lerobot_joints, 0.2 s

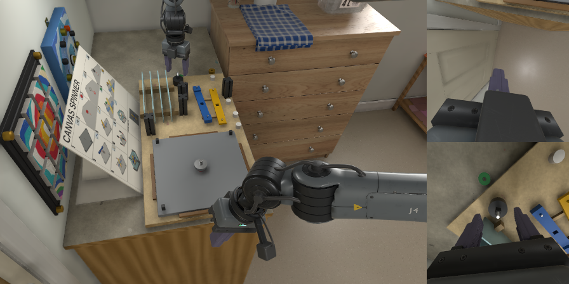R joints 18 63 -65 76 -41 -15 29, 294 -495 885, 0 0 -100, -87 50 0, 61. L joints -31 32 -19 116 -4 -57 -50, 291 250 965, 37 0 -93, -93 0 -37, 0. Torso joints 786. Base. Camera 373 506 1572, -16 -65 -74, -98 19 4
{"right_j1.pos": 17.7, "right_j2.pos": 63.2, "right_j3.pos": -64.9, "right_j4.pos": 75.9, "right_j5.pos": -41.1, "right_j6.pos": -15.0, "right_j7.pos": 28.6, "right_grip.pos": 65, "left_j1.pos": -30.7, "left_j2.pos": 31.7, "left_j3.pos": -19.0, "left_j4.pos": 115.5, "left_j5.pos": -4.4, "left_j6.pos": -56.6, "left_j7.pos": -50.0, "left_grip.pos": 0, "t1.pos": 785.7, "forward.pos": 0.0, "left.pos": 0.0, "turn_left.pos": 0.0}

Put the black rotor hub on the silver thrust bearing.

{"right_j1.pos": 17.6, "right_j2.pos": 59.8, "right_j3.pos": -65.5, "right_j4.pos": 70.6, "right_j5.pos": -39.4, "right_j6.pos": -14.2, "right_j7.pos": 26.6, "right_grip.pos": 65, "left_j1.pos": -30.7, "left_j2.pos": 31.7, "left_j3.pos": -18.9, "left_j4.pos": 115.5, "left_j5.pos": -4.4, "left_j6.pos": -56.6, "left_j7.pos": -50.0, "left_grip.pos": 0, "t1.pos": 785.7, "forward.pos": -0.1, "left.pos": 0.0, "turn_left.pos": 0.0}
